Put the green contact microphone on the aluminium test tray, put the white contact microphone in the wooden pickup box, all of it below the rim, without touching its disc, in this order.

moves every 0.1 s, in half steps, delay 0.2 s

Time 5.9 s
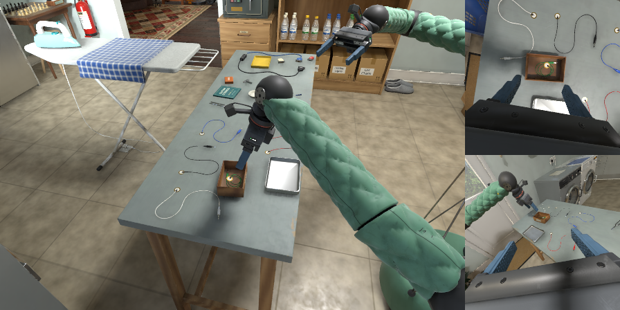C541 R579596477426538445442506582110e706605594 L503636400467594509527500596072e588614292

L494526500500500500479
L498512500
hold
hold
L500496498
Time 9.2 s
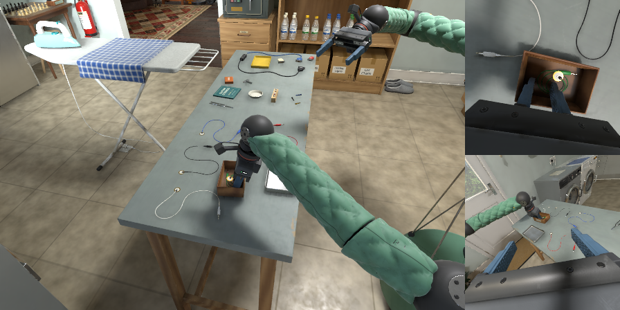C541 R579596477426538445442506582110e706605594 L497664400471596504514500599031e589626297

L500498498
L500498498
hold
hold
hold
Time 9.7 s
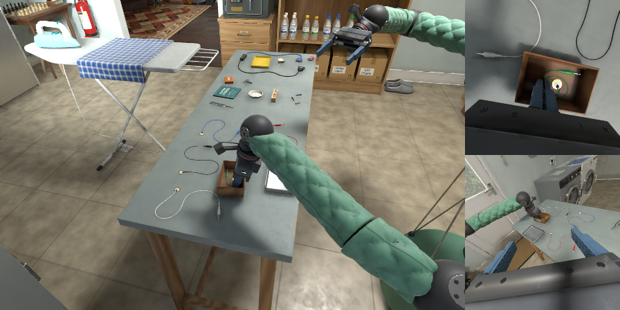C541 R579596477426538445442506582110e706605594 L497664400471596504514500599003e589626298

hold
L502498499500500500495
hold
hold
hold
hold
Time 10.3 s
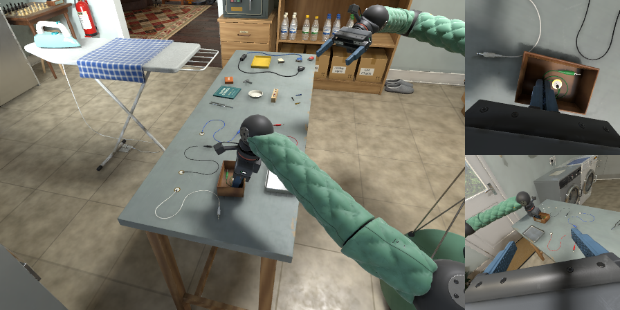C541 R579596477426538445442506582110e706605594 L497664400471596504514500599003e589626298

hold
hold
hold
L502490499
L502476499
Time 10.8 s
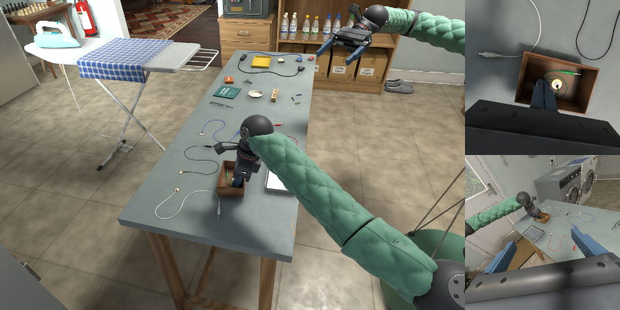C541 R579596477426538445442506582110e706605594 L497664400471596504514500599000e589626298

L502450500
L502424507
L505402512
L505392514
L504388509
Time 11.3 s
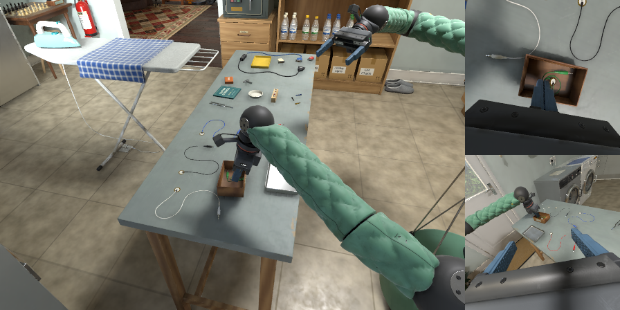C541 R579596477426538445442506582110e706605594 L497655400471596504514500599000e588622298

L501392502
L500418498
L502462499
hold
hold
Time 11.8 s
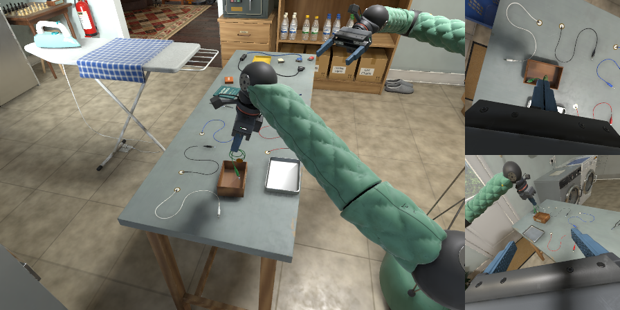C541 R579596477426538445442506582110e706605594 L497629403471596504514500599000e585609301

hold
hold
hold
hold
hold
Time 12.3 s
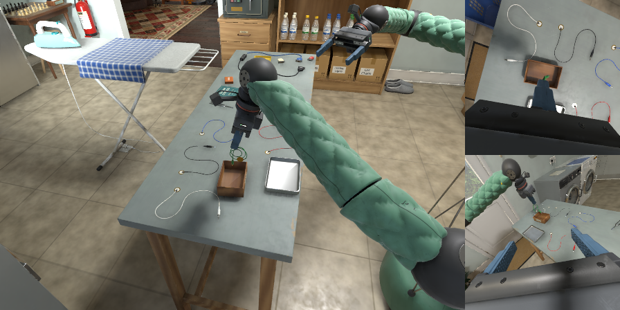C541 R579596477426538445442506582110e706605594 L497628403471596504514500599000e584608302

hold
hold
hold
hold
hold
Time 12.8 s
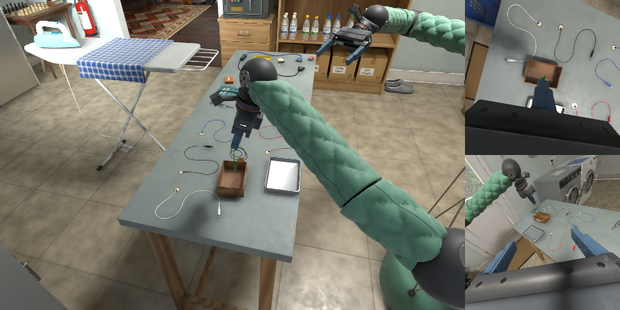C541 R579596477426538445442506582110e706605594 L497628403471596504514500599000e584608302

hold
hold
hold
hold
hold
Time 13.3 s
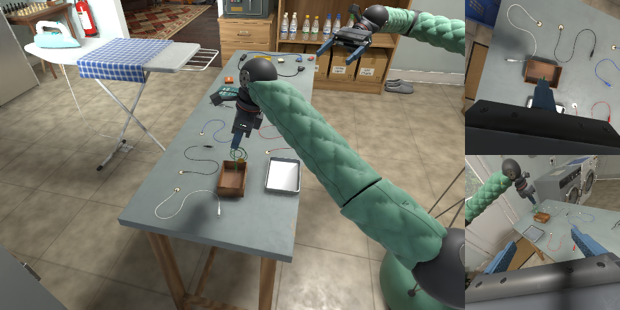C541 R579596477426538445442506582110e706605594 L497628403471596504514500599000e584608302

hold
L505494497
L518486500501502502500
L535478507501506502500
L556478516501510502500
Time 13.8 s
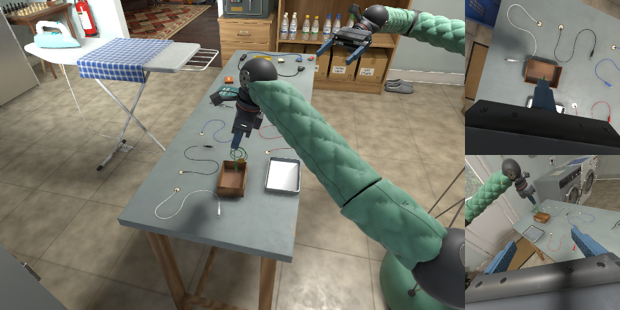C541 R579596477426538445442506582110e706605594 L497628403471596504514500599000e584608302

L572482526501512502500
L579492532501512502500
L582498537501512502500
L583500537500514502500
L583500537500514502500
